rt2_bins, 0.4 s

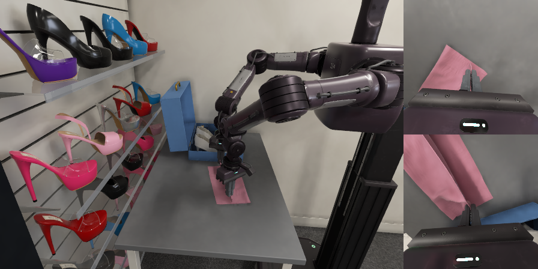R 502 -79 45, 0 0 -100, 98 -19 0, 2. L 444 152 46, 0 0 -100, 70 72 0, 2. Base. Camera 436 890 629, 15 -90 -42, -98 -18 2

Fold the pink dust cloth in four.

0 137 130 111 129 128 130 204 138 130 111 128 129 128 203 128 128 128
